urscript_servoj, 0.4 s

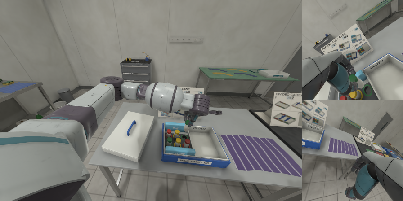R joints 86 102 -82 139 55 -52 51, 460 -425 231, 0 0 -100, 100 0 0, 60, tips 22 18 153, 30 98 155, 6 98 155. L joints 96 44 -89 115 44 -96 102, 690 163 202, 0 1 -100, -84 -54 -1, 24, tips 22 -34 153, 30 -78 154, 6 -79 155. Torso joints 524. Base. Head 39 34. Camera 151 55 698, 65 52 -56, 63 -78 0
servoj([1.4934, 1.7735, -1.4315, 2.4279, 0.9569, -0.8998, 0.8892]) # right
rq_move(126) # right
set_thumb([0.022, 0.018, 0.153]) # right
set_index([0.030, 0.098, 0.155]) # right
set_middle([0.006, 0.098, 0.155]) # right
servoj([1.6801, 0.7730, -1.5620, 2.0000, 0.7747, -1.6734, 1.7803]) # left
rq_move(203) # left
set_thumb([0.022, -0.034, 0.153]) # left
set_index([0.030, -0.078, 0.154]) # left
set_middle([0.006, -0.079, 0.155]) # left
set_torso([0.524])
set_base([0.000, 0.000, 0.0000])
set_head([0.6784, 0.5892])

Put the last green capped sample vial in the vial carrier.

rq_move(127) # right
set_index([0.030, 0.099, 0.155]) # right
set_middle([0.006, 0.099, 0.154]) # right
servoj([1.6124, 0.7552, -1.6016, 1.9796, 0.7038, -1.6331, 1.8222]) # left
rq_move(234) # left
set_thumb([0.023, -0.046, 0.150]) # left
set_index([0.030, -0.072, 0.153]) # left
set_middle([0.006, -0.073, 0.153]) # left
set_base([0.000, 0.000, 0.0003])
